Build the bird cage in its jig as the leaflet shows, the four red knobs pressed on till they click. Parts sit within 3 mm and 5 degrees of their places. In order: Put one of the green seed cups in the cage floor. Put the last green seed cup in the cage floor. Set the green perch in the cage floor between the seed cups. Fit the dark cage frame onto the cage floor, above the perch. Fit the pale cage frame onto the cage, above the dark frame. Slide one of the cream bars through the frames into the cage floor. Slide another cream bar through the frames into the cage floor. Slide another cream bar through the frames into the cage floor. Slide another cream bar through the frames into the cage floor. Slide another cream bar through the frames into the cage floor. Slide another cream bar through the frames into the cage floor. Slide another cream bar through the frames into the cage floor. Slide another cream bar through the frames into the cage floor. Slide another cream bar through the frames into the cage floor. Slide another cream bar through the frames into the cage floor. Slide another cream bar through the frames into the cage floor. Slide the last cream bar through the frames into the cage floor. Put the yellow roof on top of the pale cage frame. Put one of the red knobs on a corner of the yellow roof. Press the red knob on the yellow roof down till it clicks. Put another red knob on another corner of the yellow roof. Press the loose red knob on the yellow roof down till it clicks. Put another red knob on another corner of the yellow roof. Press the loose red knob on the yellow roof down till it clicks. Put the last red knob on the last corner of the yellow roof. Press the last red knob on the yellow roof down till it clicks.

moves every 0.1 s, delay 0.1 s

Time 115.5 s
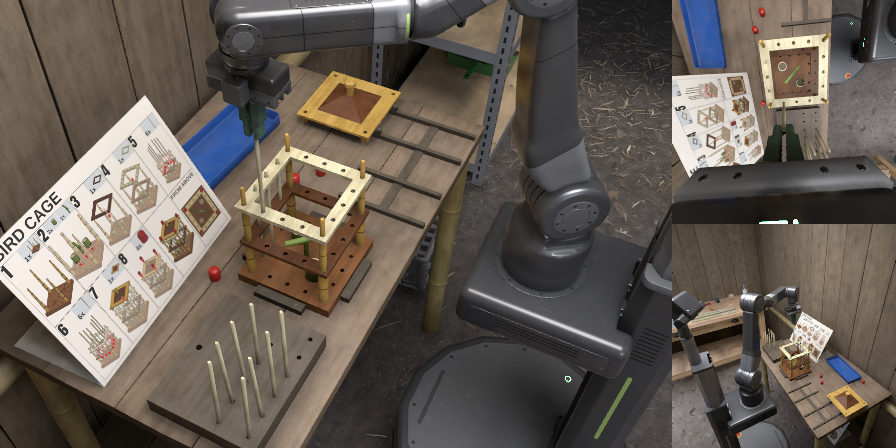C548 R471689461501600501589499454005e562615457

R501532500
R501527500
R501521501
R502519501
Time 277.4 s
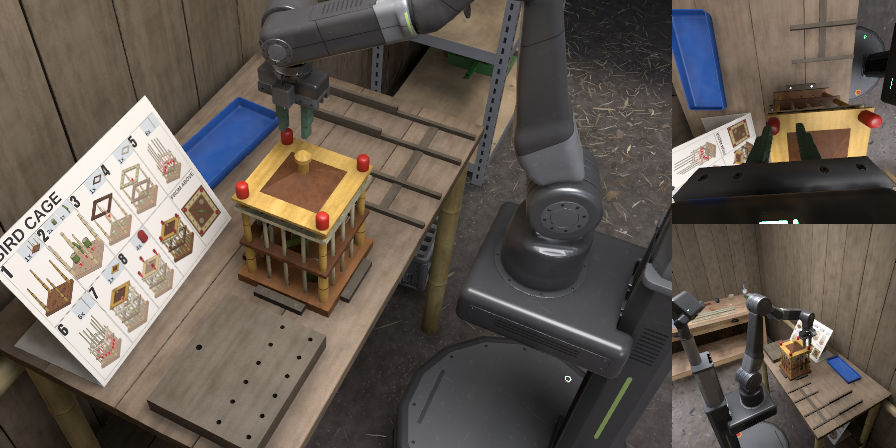C548 R483717497499600500589501455033e561615467

R492511505
R496514503
R499512501
R501507500
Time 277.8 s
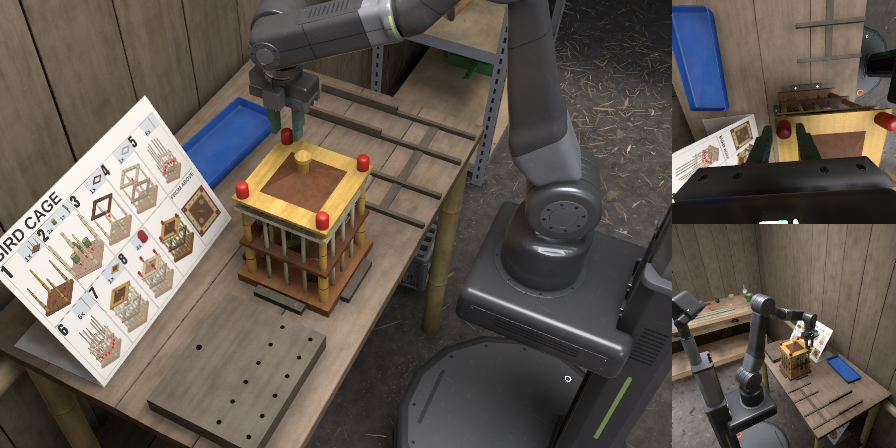C548 R480721499500600500589500454033e555617468

hold
hold
R501499499500500500467
hold
hold
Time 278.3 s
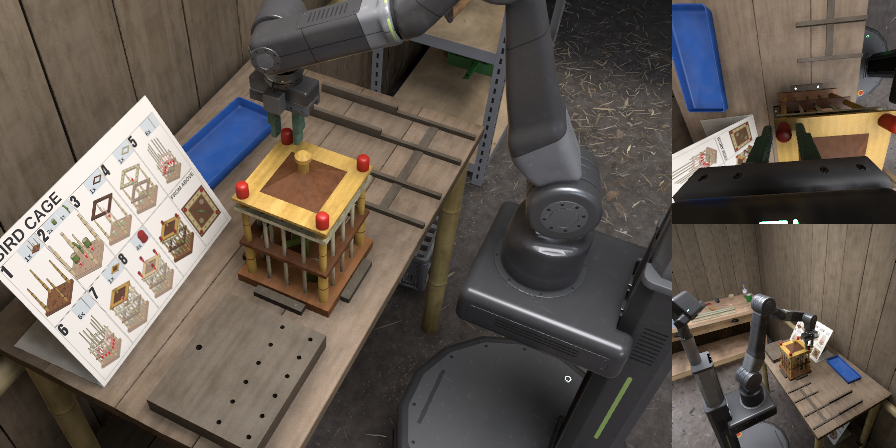C548 R480723499500600500589500454033e554618469

hold
hold
hold
hold
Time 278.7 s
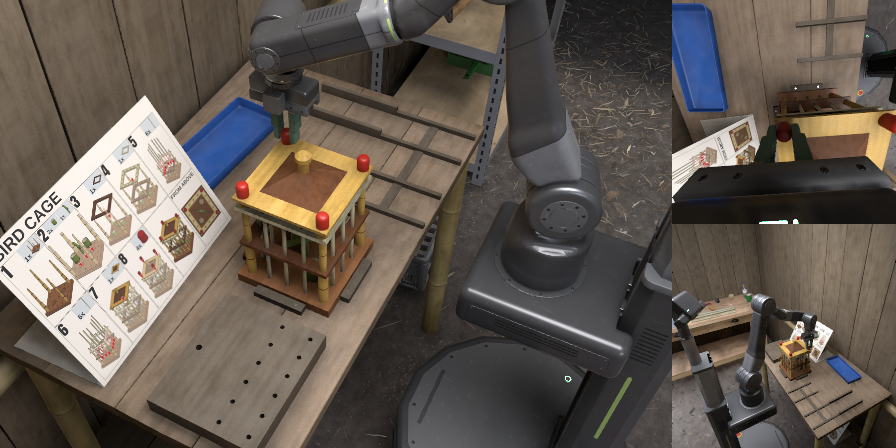C548 R480723499500600500589500454020e554618469

hold
R501499500
R501498500
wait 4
R501498500500500501530
hold
hold
hold
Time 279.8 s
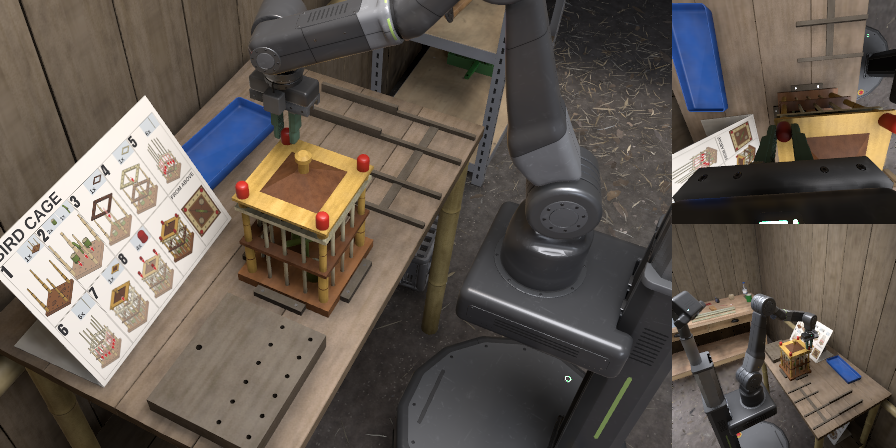C548 R480723499500600500589500454020e555618469

hold
hold
R501497500
R501492500
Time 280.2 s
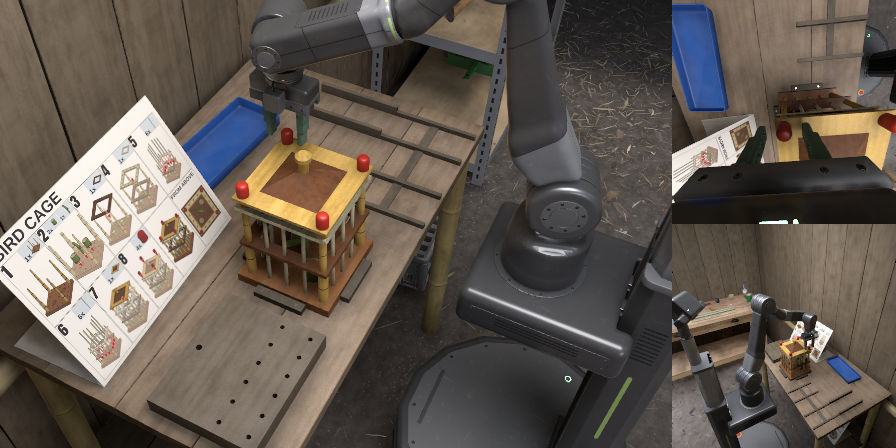C548 R480722499500600500589500454050e555617469

R502483500
R502473500
R502463500
R501454499
